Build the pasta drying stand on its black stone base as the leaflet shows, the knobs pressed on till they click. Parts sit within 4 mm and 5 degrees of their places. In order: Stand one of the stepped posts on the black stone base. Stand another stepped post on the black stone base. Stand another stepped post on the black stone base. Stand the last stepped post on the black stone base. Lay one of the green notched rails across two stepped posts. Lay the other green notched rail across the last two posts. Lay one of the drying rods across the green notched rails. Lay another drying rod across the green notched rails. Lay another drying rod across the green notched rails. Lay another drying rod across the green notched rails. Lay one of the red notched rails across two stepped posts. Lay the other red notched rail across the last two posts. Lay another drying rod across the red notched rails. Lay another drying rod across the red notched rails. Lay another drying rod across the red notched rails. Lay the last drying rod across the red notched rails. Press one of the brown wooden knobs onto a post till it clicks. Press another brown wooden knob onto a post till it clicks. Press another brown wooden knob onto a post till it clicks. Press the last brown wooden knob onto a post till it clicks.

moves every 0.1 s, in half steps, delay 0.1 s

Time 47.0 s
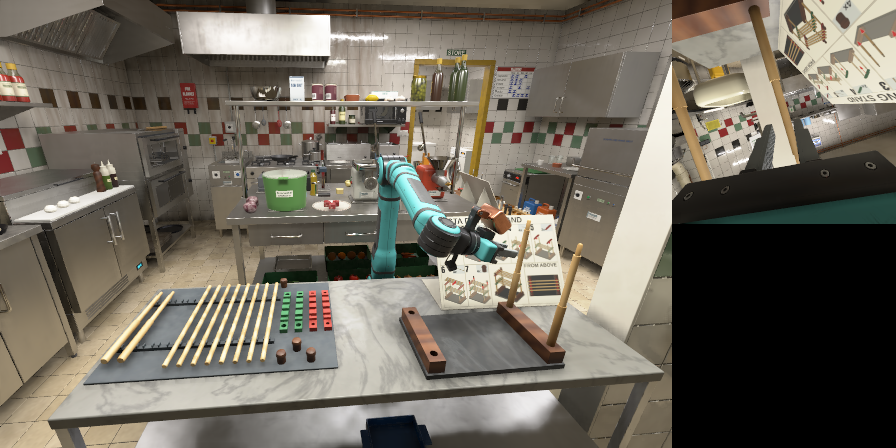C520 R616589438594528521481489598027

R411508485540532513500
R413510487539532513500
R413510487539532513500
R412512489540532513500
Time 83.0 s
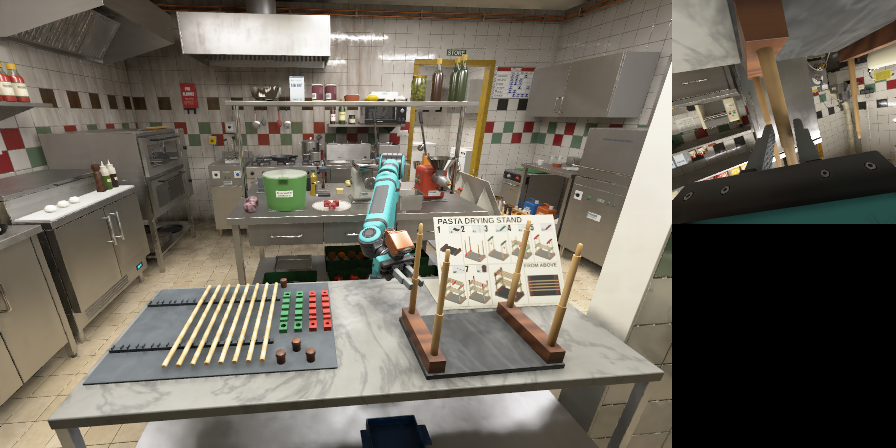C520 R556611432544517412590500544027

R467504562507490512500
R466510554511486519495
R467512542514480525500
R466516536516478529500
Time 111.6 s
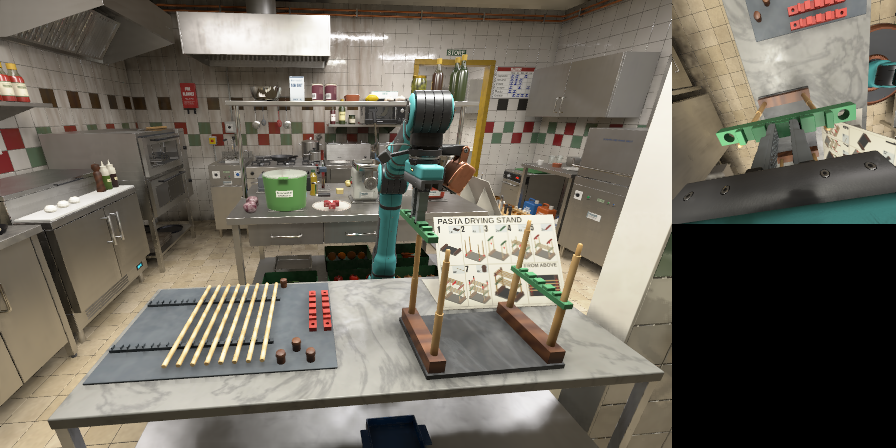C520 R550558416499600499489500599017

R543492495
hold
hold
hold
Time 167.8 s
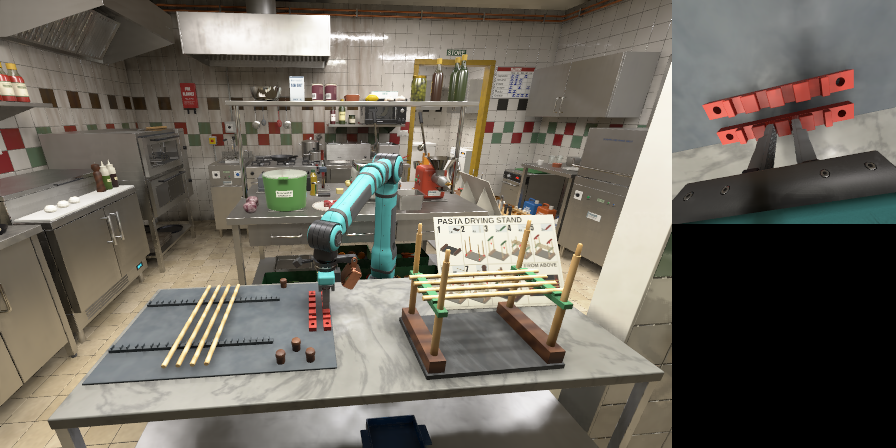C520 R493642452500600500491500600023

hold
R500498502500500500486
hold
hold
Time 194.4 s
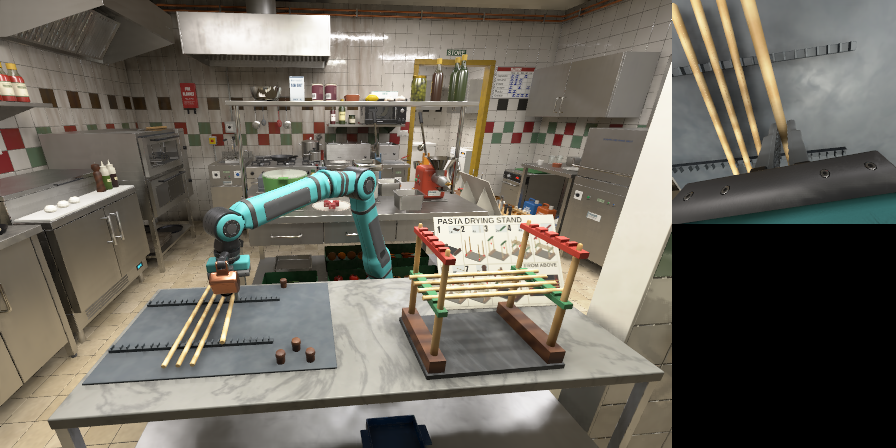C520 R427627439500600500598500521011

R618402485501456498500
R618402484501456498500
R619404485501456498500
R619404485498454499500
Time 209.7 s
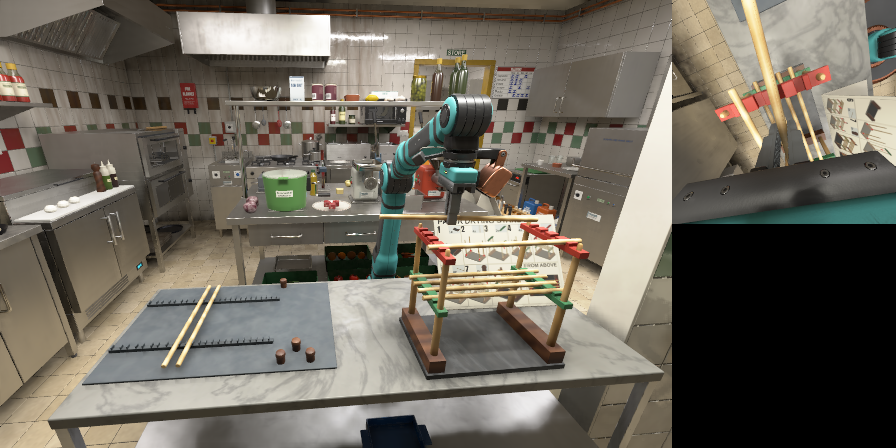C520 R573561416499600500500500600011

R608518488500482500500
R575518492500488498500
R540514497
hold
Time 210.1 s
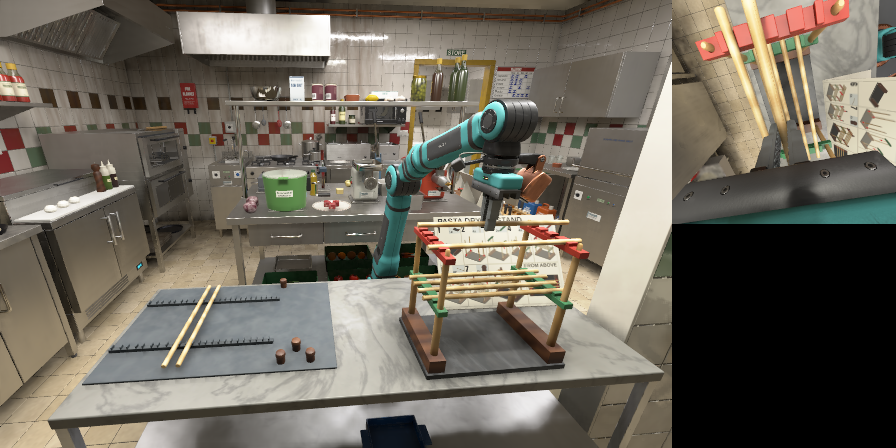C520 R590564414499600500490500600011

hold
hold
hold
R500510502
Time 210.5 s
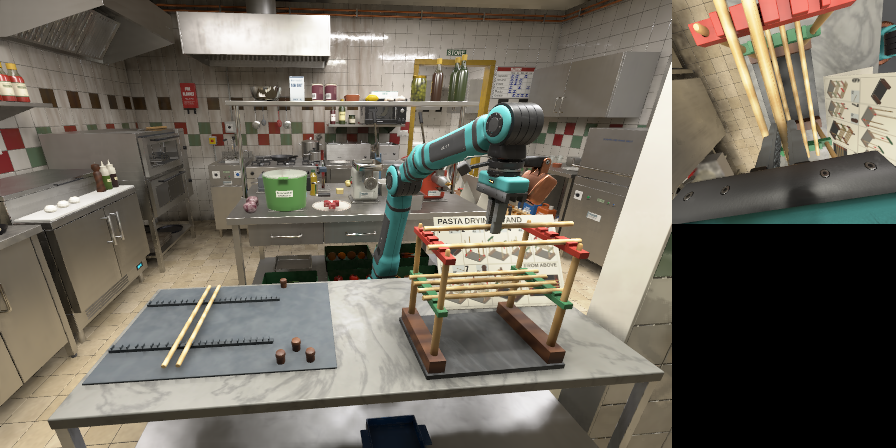C520 R591565414500600500490500599011

R500522502
R500532502
R502534504
R502530502
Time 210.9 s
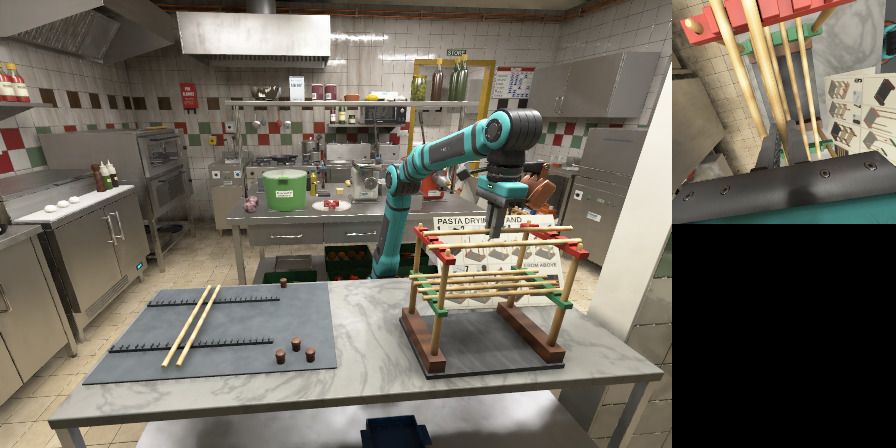C520 R591568414500600500490500599011

R502526502
R500516502
hold
hold
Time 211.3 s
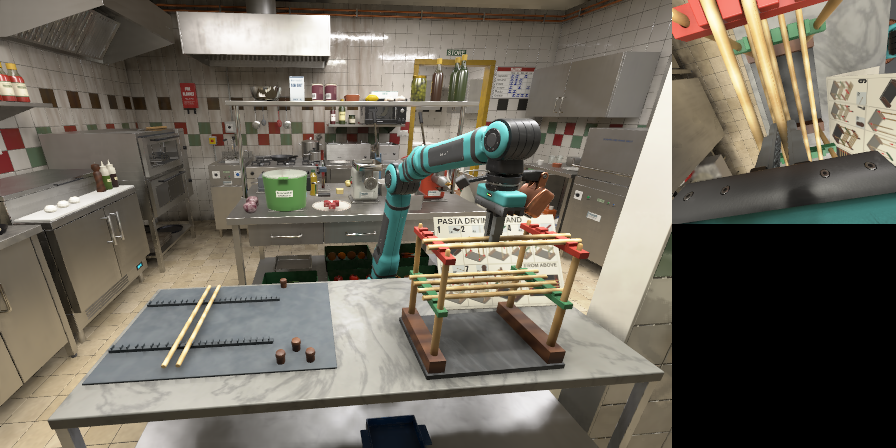C520 R591572414500600500490500599011

hold
R500500502500498500510
R500500502500498500509
hold
hold
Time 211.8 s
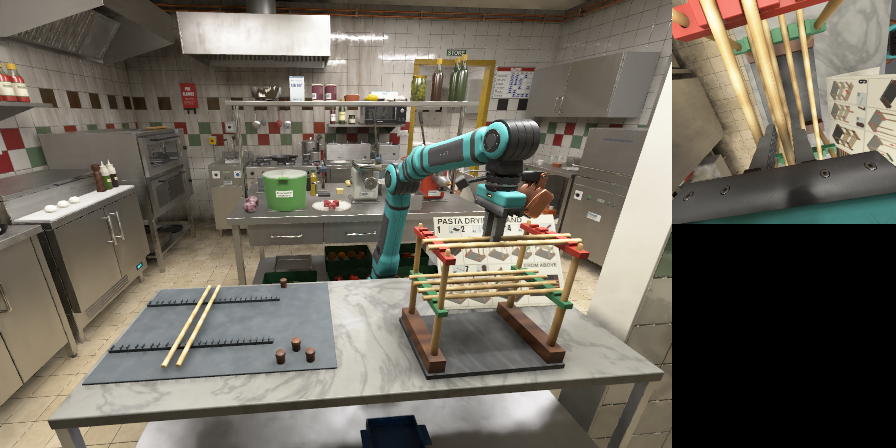C520 R591573414500600500489500599020

hold
hold
R502482504
R498466504
R481446504500504500500
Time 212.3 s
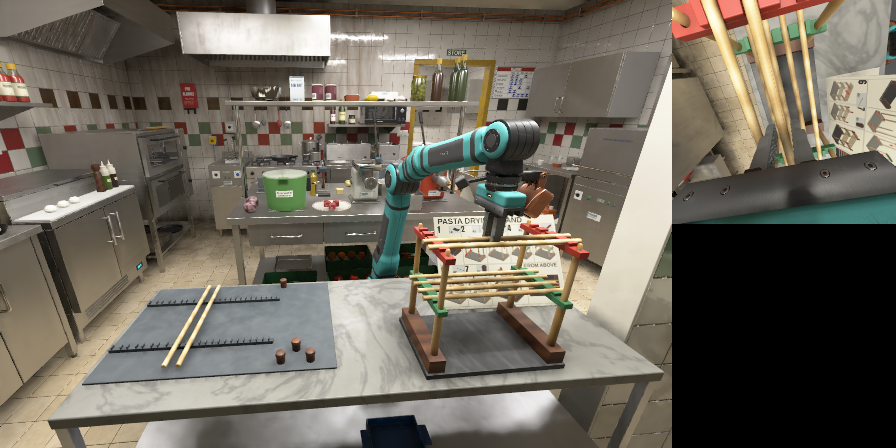C520 R591571414500600500489500599020

R457436505500508500500
R418442509500516500500
R384458513500522500503
R360476515500526502500
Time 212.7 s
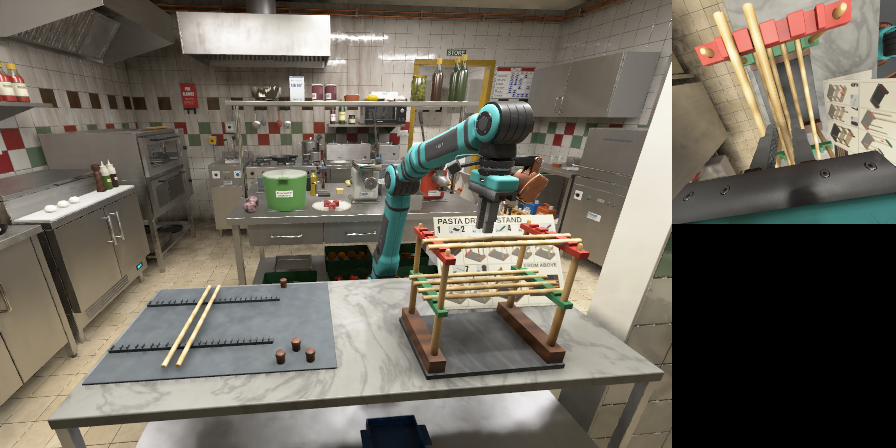C520 R584563414500600500493500600021

R349488515500528502500
R348496516500530502500
R346502516500530500500
R347504518498530500500
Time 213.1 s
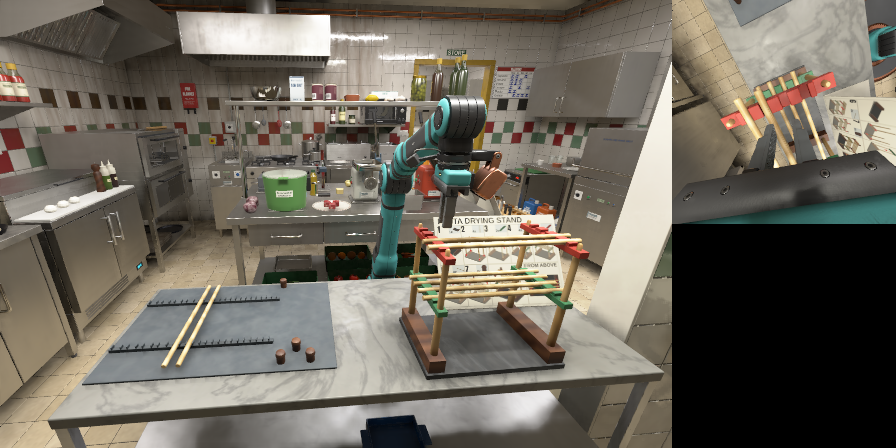C520 R558562416500600500511500599023

R347508518498528502500
R347512518498528502500
R349518518500528502500
R349524519500528502500
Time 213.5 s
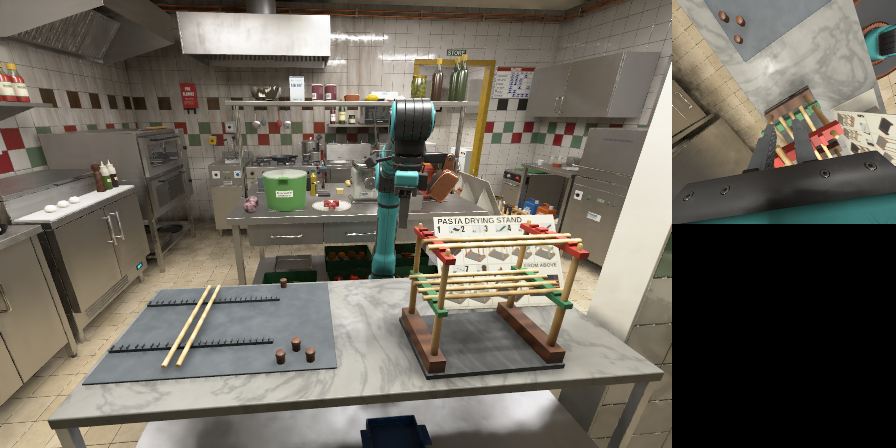C520 R534564419500600500526500597023

R350528521501528502500
R352534522501526502500
R354542523501524502500
R357552525500524500500
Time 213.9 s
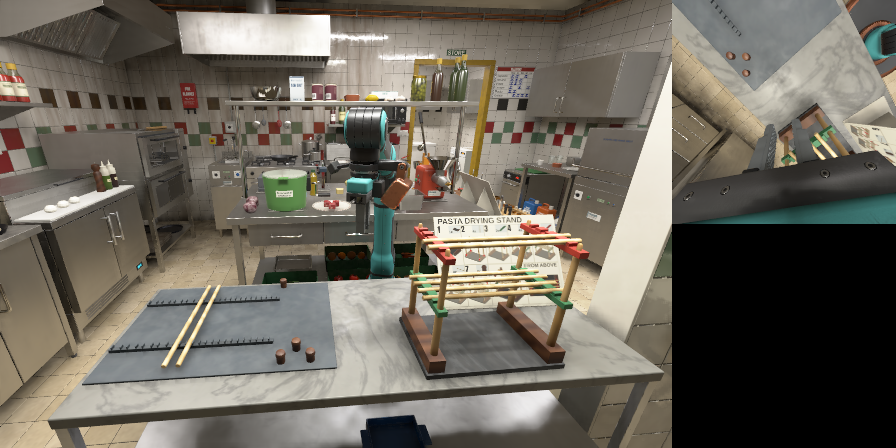C520 R511569421500600500539500592023

R361560526498524501500
R368570528498524501500
R373578528499522503500
R378586530501522502500
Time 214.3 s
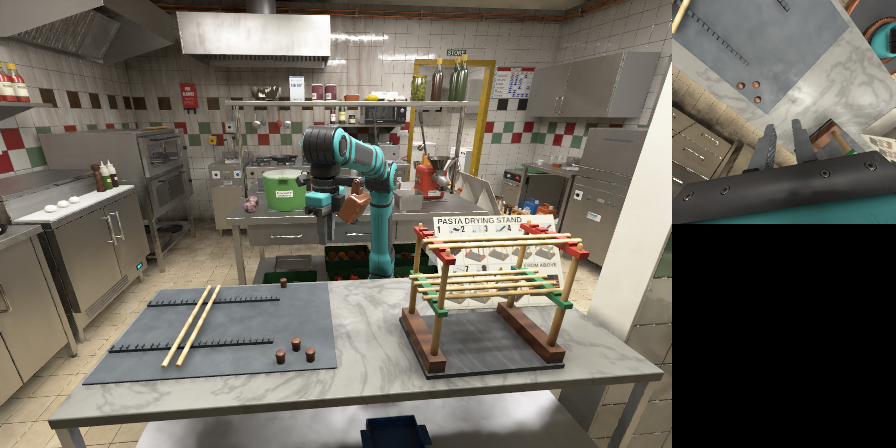C520 R490579425500600500551500586023

R381592530501524502500
R381594529501526502500
R382594529498530501500
R381590527498532501500
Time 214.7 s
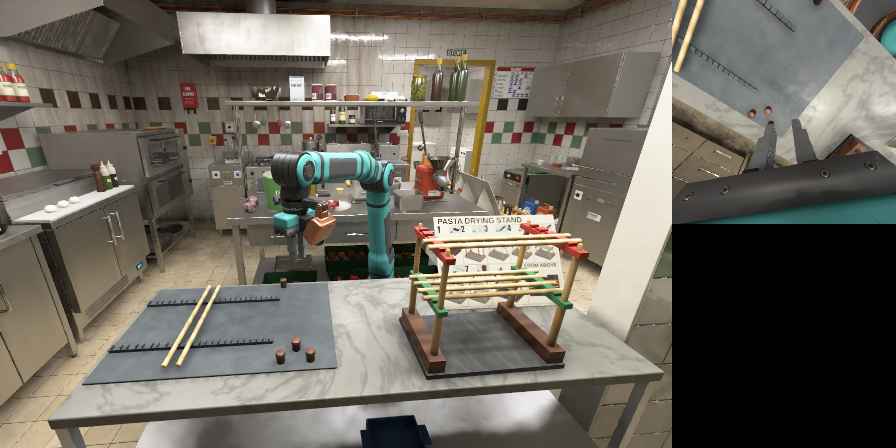C520 R471594429500600500562500579023

R379588527498534501500
R376582528501538502500
R373582526501540501500
R372578524501542501500
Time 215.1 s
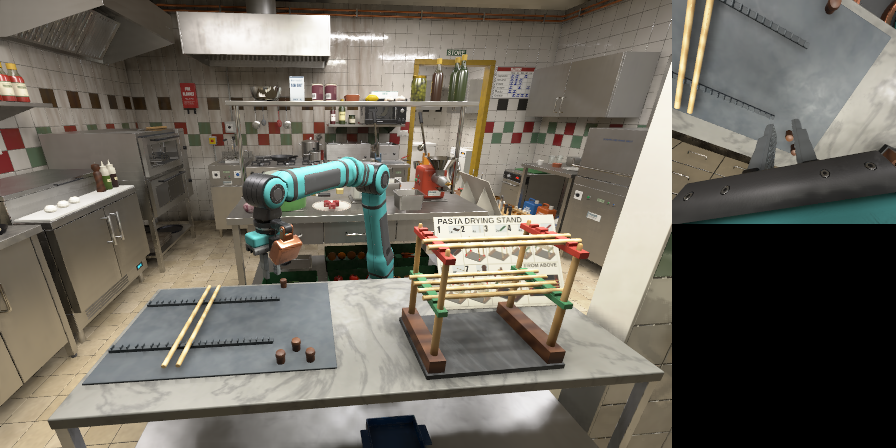C520 R452608433500600500576500565023

R370576523499544502500
R367572522499546502500
R366572520499546502500
R365570521500548500500
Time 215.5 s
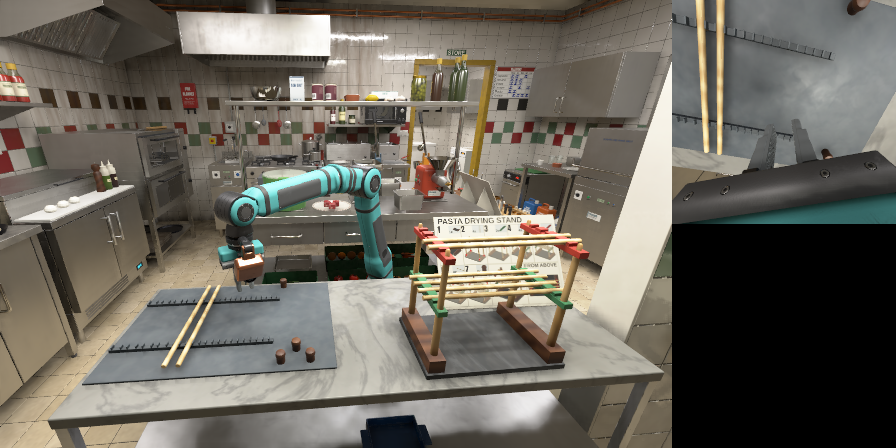C520 R432620436500600500589500545023

R365568519500548500500
R369564520499546502500
R379560519499544502500
R402548516499536502500
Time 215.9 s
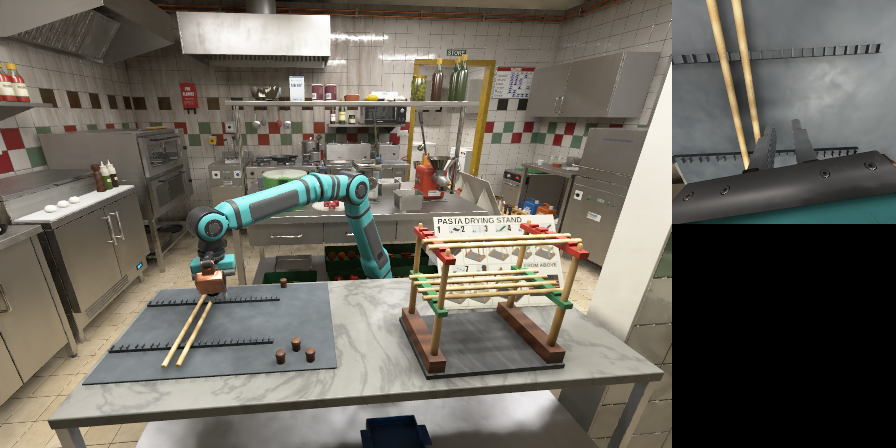C520 R413629438500600500597499524023

R428534513500526502500
R458518507
hold
R496500504500502500500
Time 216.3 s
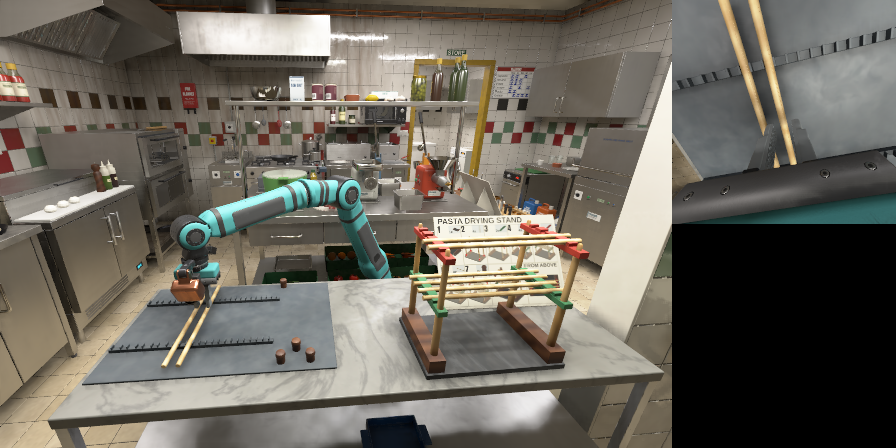C520 R402635440500600500599500510023

hold
hold
hold
R502506502
R502518502
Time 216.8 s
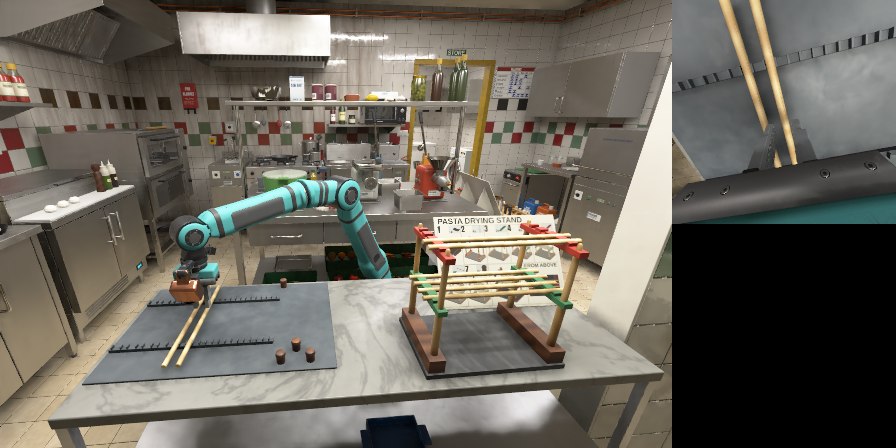C520 R402635440500600500600500510023

R502536500
R502550500
R502550500
R502542502
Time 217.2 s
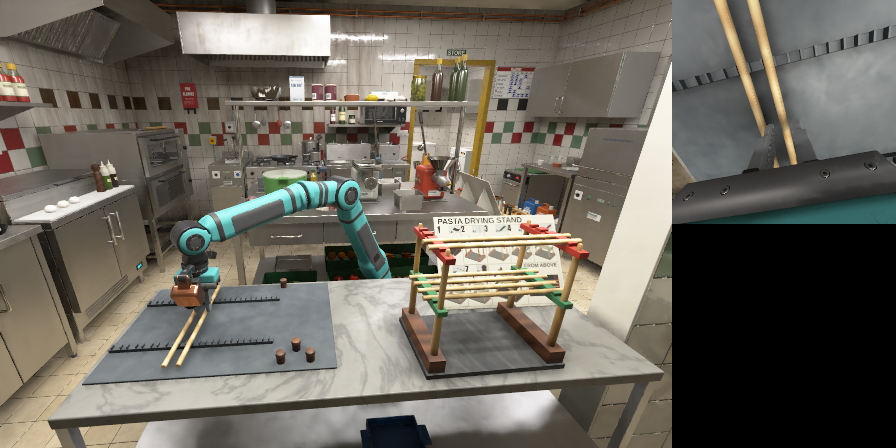C520 R402641440500600500600500510023

R502524502
hold
hold
hold
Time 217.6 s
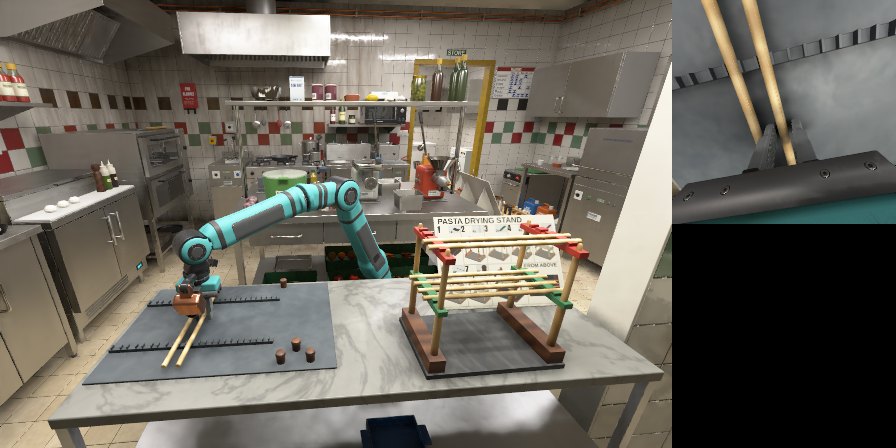C520 R402646440500600500600500510023

R500498502500502500483
hold
hold
hold
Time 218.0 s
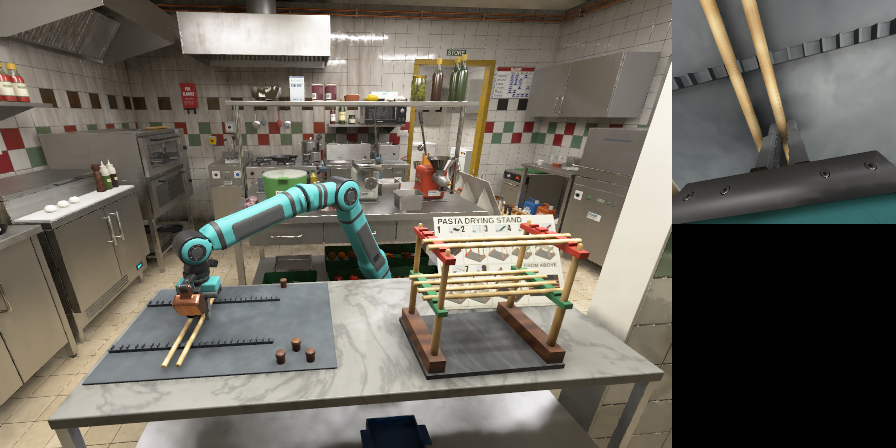C520 R402646439500600500600500509011

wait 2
R502484504
R502466502
R508438503500498500500
R518414502500494502500
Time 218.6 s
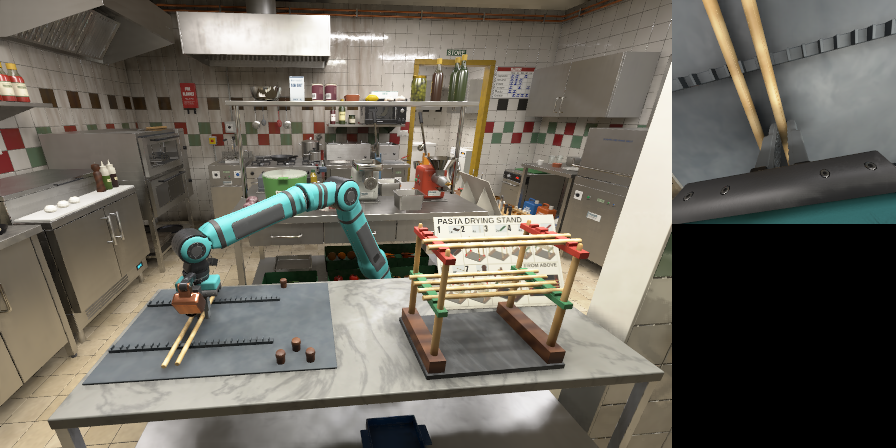C520 R402642440500600500600500509011

R544400498500486500500
R573392497500480500500
R597394495500474500500
R610394494500470500500
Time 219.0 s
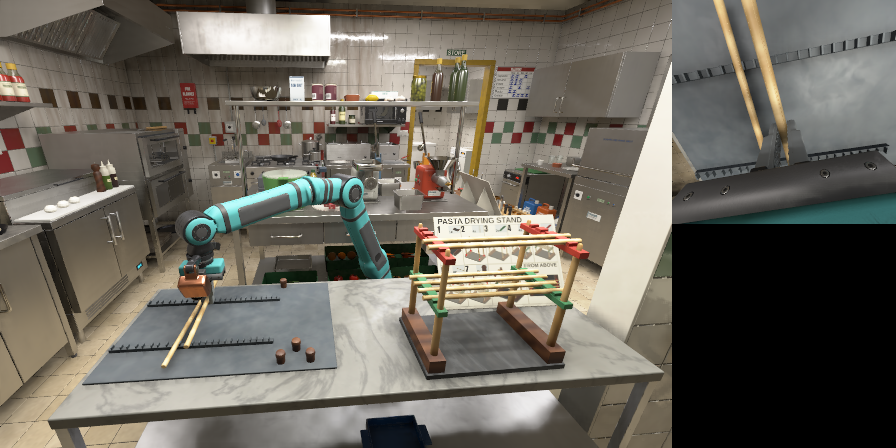C520 R409629439500600501599500516011

R615400493500466500500
R616402493500466500500
R618402493498464499500
R620402495498464499500
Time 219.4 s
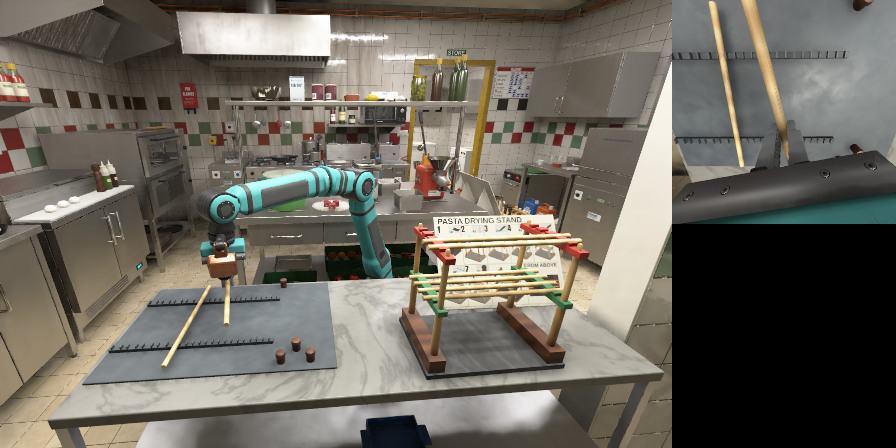C520 R428612437499600501594501535011

R620402494499464497500
R619402493501462498500
R617404494501462498500
R619402493500460500500
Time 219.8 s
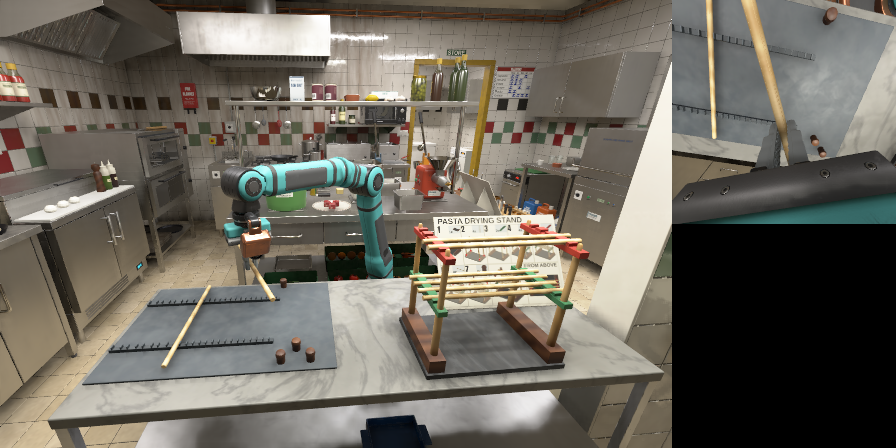C520 R447597436499600500585500553011

R617402494500458500500
R617400495500456500500
R617400494501454498500
R617404493500452497500
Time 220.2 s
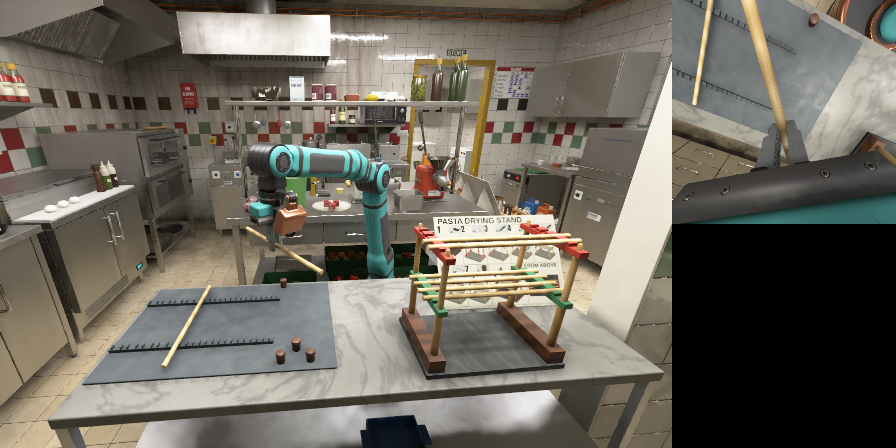C520 R465582434499600500570500572011

R622408493499450499500
R627416491499450498500
R634430492500452500500
R640442488500456500500
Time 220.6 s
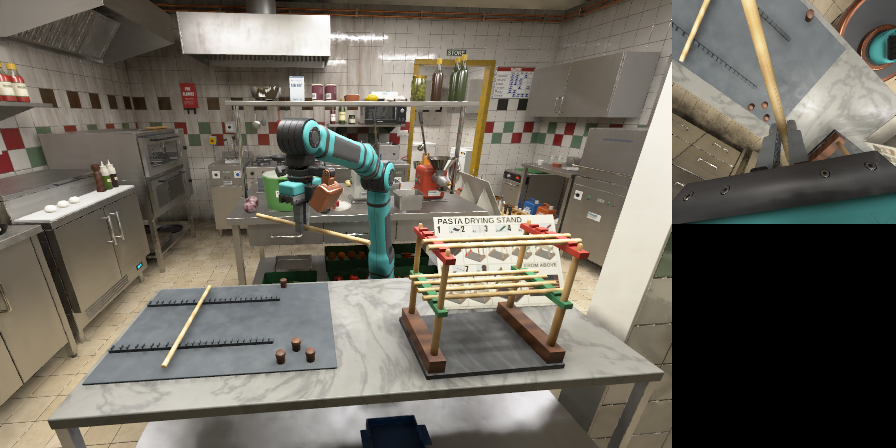C520 R484569433499600500549500587011

R645454488500460500500
R648464489499464498500
R649472488499468498500
R649478489499472498500
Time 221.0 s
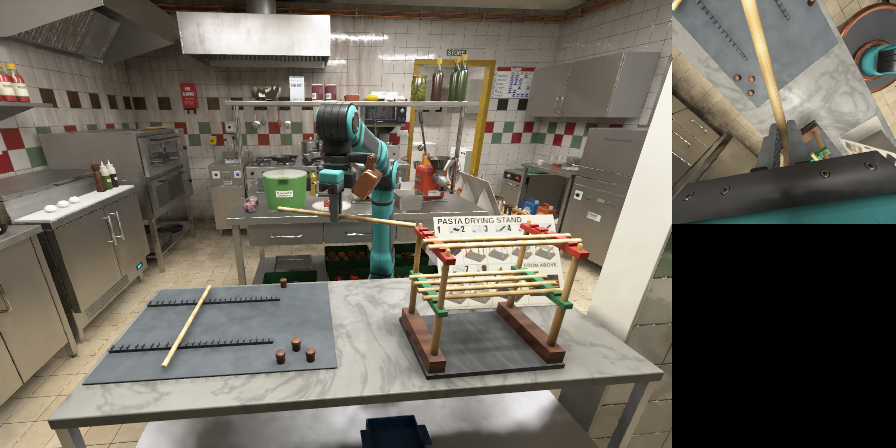C520 R506563430499600500530500596011

R650482489499474498500
R650486489500476500500
R651490488500476500500
R652492486500478498500
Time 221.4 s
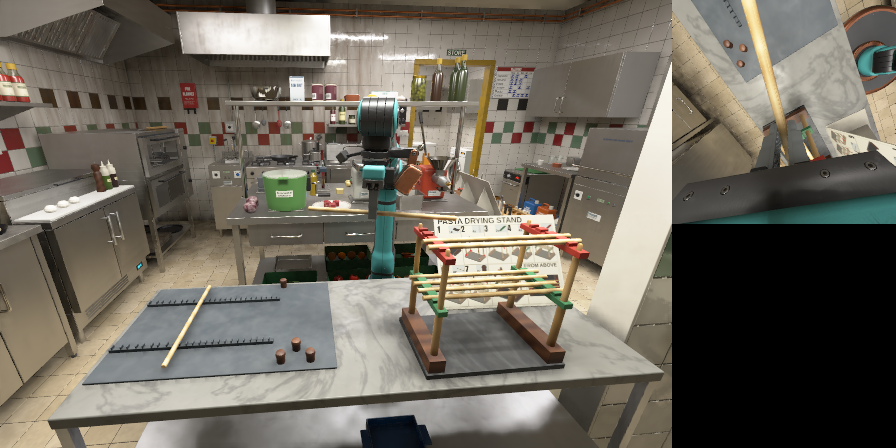C520 R526561428499600500518500598011

R652494487500478498500
R652494488500480498500
R652498489500480498500
R651500487500482498500
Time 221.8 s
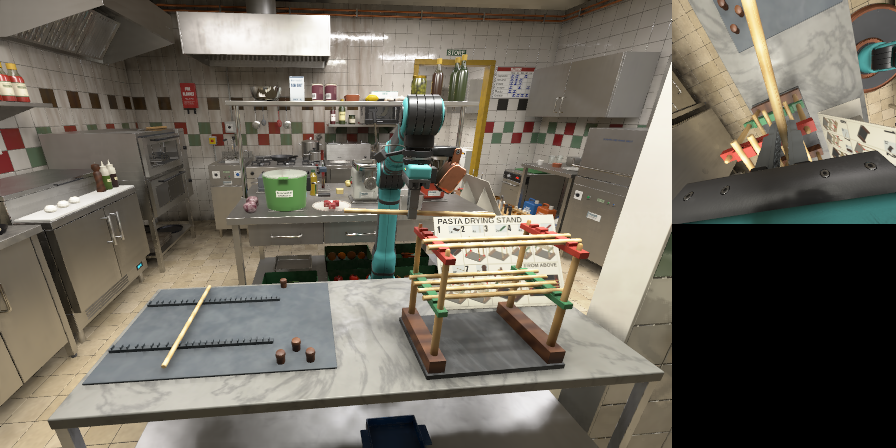C520 R553560426499600500505500600011

R652502487500482498500
R650504487500482498500
R646508489500482500500
R634512490500484500500
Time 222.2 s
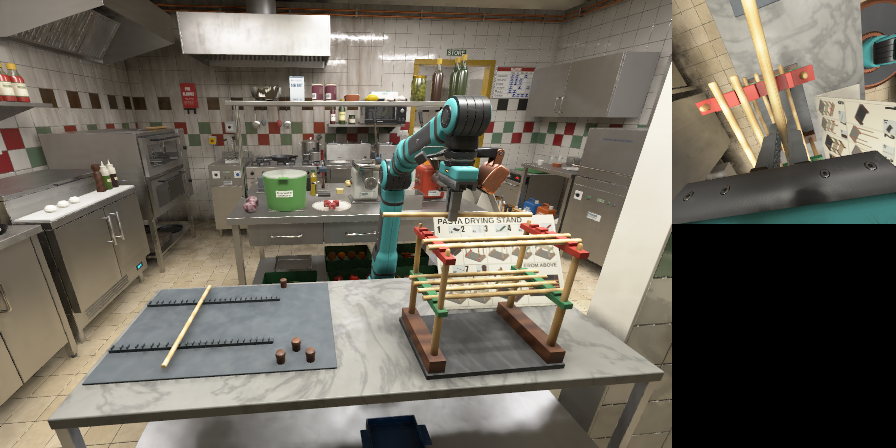C520 R576561423499600500495500600011

R607518492500488500500
R573518494
R540514498500496498500
hold
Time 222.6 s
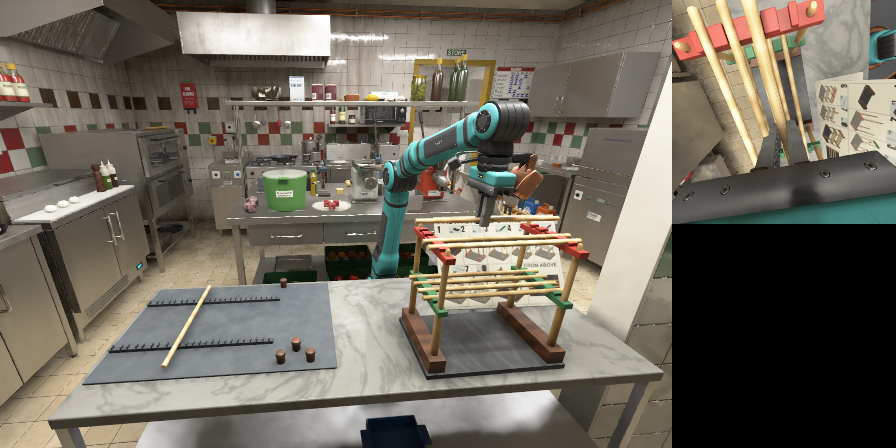C520 R590564422499600500489500599011

hold
hold
hold
R500510502
R500522502
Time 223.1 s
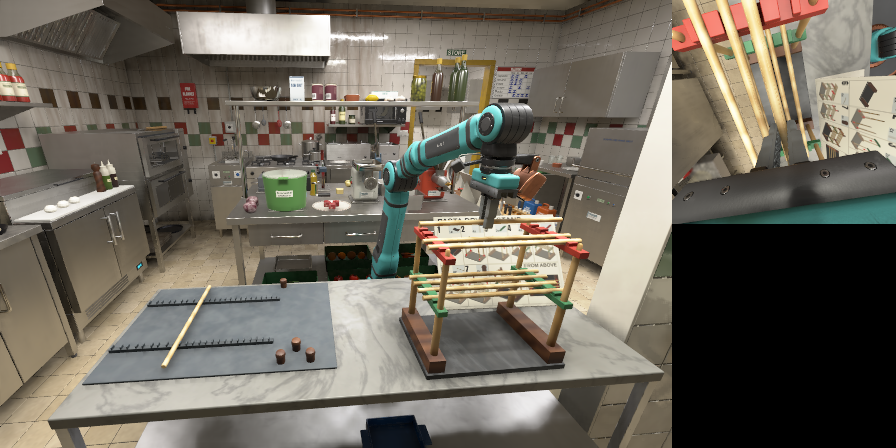C520 R590565422500600500489500599011

R500532502
R500532504
R500530504
R500524504
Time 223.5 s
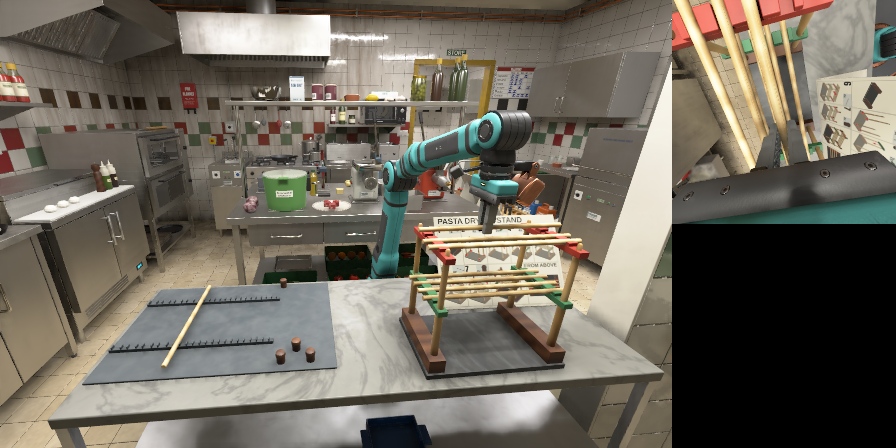C520 R590569422499600500489500599011

R500516502
hold
hold
hold
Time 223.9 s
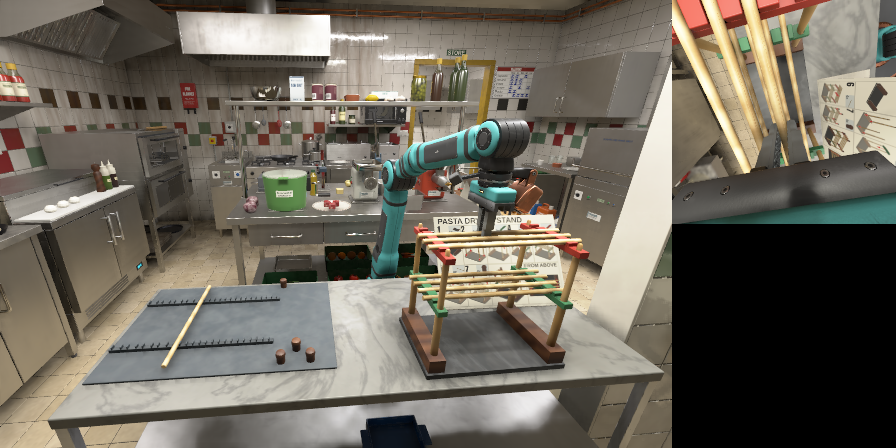C520 R590572422500600500489500599011

hold
hold
R502500502500500500510
R502500502498500500509
hold
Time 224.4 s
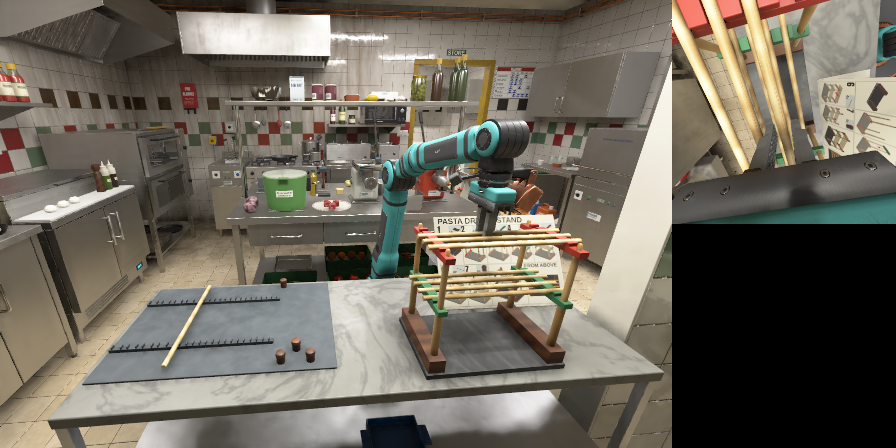C520 R590573422500600500489500599020

hold
R500496504500500500500
hold
hold
R500498502
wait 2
R500484502
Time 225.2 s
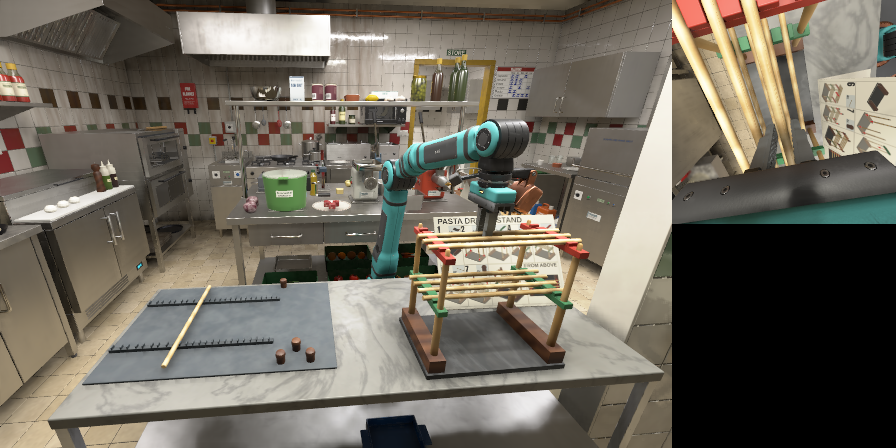C520 R590572422500600500489500599020

R498468504
R483446504500504500500
R461432504500510500500
R425438506500518500500
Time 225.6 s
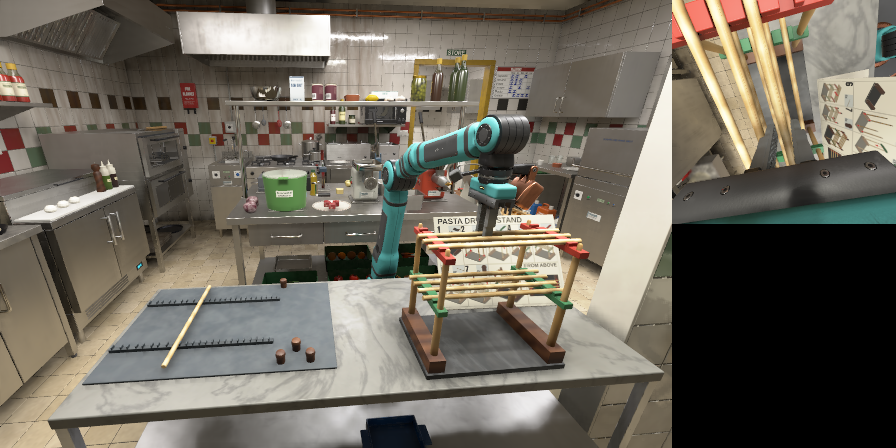C520 R590569422500600500489500599020

R391452508500524500503
R365470510500530500500
R353482512500534500500
R350490512500536502500
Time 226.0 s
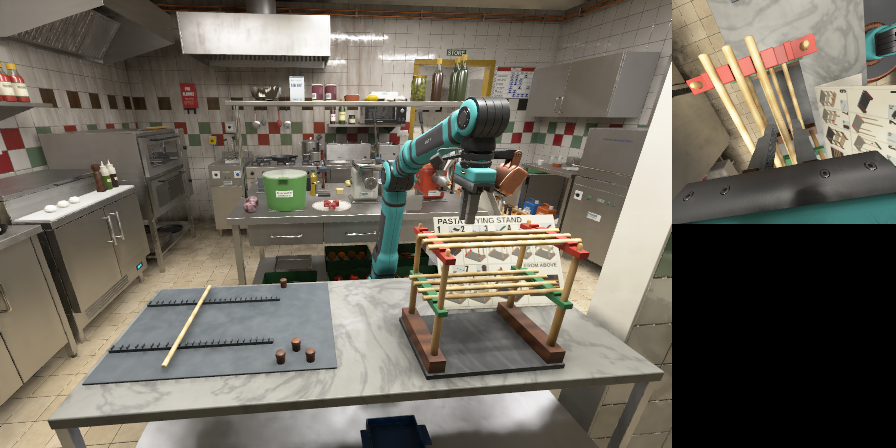C520 R576561423500600500500500600023

R348496511500536502500
R349500513500536502500
R348504512500536502500
R350510513500536500500
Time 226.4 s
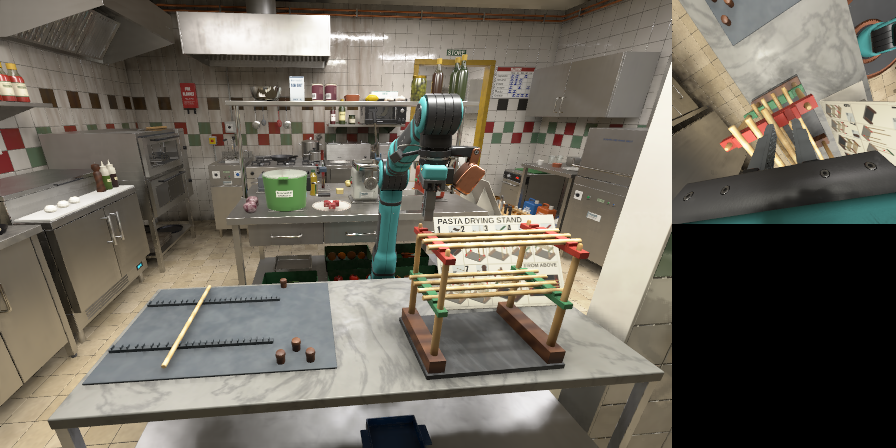C520 R550560424500600500522500598023

R351514514499536502500
R352520515499538502500
R353524516499538503500
R353532517501540502500
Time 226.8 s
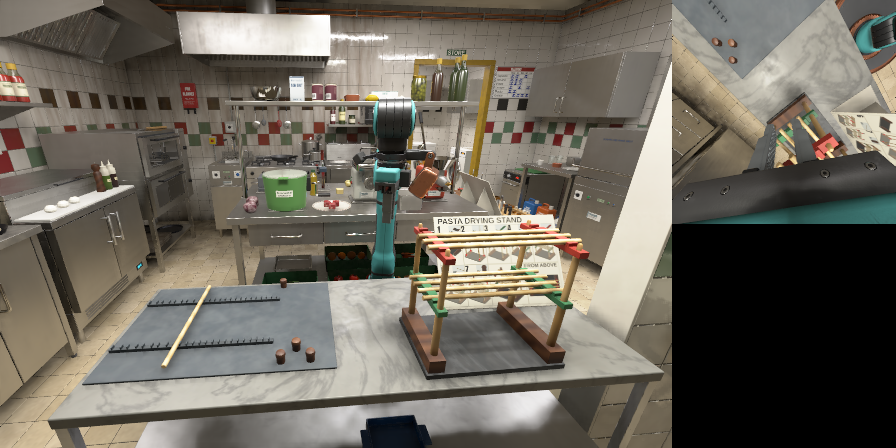C520 R530562425500600500538500593023

R356540517500540500500
R360550518500540500500
R363558518498540501500
R368568520499540503500
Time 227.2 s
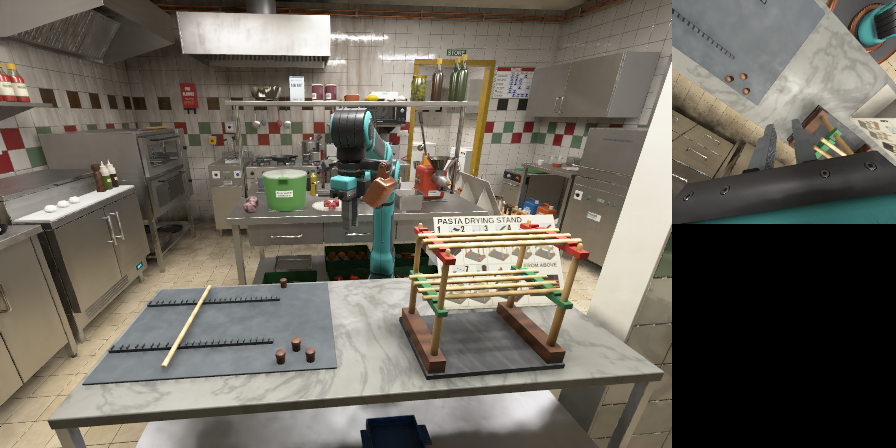C520 R507568427501600500557499582023

R372576520500540503500
R377584519501540502500
R381588520501538501500
R380590519500536500500
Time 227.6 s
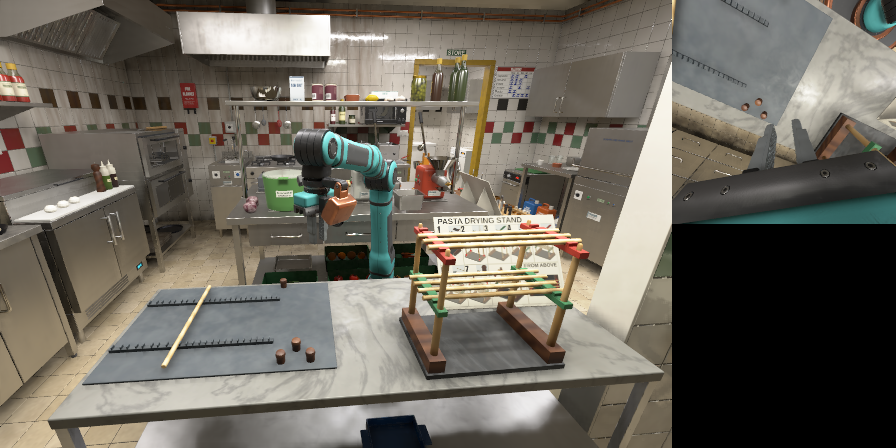C520 R487580430500600500573500568023

R381590520499534502500
R381588520499532502500
R380586519499530502500
R378582518499530502500
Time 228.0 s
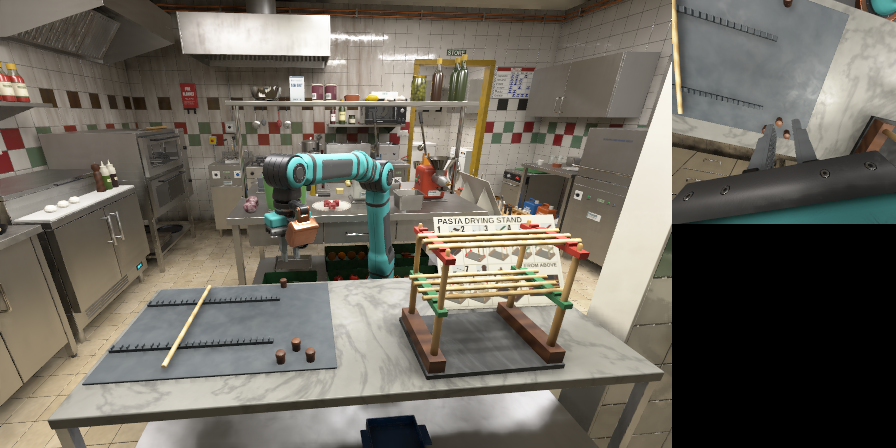C520 R468594433501600500585499553023

R374580515499528502500
R373576515499526502500
R371574515502524501500
R370570514502524501500
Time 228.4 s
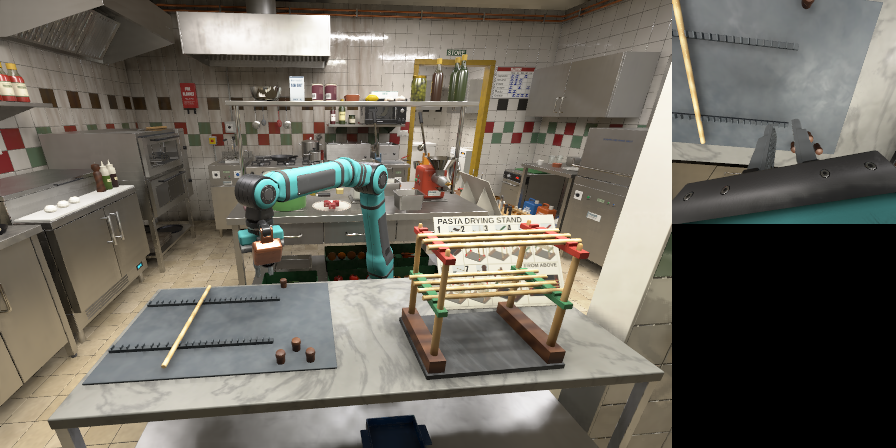C520 R446609435500600500593500538023

R368568513500522500500
R366566512499522502500
R365566514499522502500
R365566513499522502500
